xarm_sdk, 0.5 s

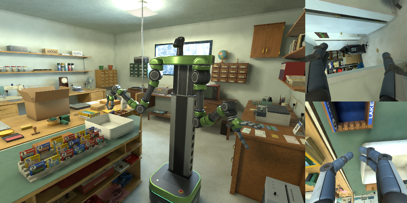R 286 -683 133, 24 7 -97, -4 100 6, 12, tips 0 -15 145, 12 14 147, -12 14 147. L 369 636 196, 54 78 -31, -18 -25 -95, 126, tips 0 75 145, 12 -74 147, -12 -74 147. Base. Camera 1389 649 587, -80 -56 -22, -57 82 1
right.set_servo_cartesian([286.2, -683.5, 133.1, 176.6, 13.9, -178.6])
right.set_gripper_position(83)
right.move_thumb(0.0, -15.3, 145.1)
right.move_index(11.5, 14.2, 146.5)
right.move_middle(-11.5, 14.1, 146.8)
left.set_servo_cartesian([369.1, 636.1, 196.3, -108.0, 0.1, -35.0])
left.set_gripper_position(850)
left.move_thumb(0.0, 75.2, 145.4)
left.move_index(11.5, -74.1, 146.5)
left.move_middle(-11.5, -74.1, 146.5)
base.move(0.0, 0.0, 0.0)

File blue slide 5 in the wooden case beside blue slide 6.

right.set_servo_cartesian([402.7, -607.0, 143.9, 176.1, 12.8, -178.9])
right.set_gripper_position(81)
right.move_thumb(0.0, -15.6, 145.0)
right.move_index(11.5, 14.4, 146.5)
left.set_servo_cartesian([369.1, 636.2, 196.3, -108.0, 0.0, -35.0])
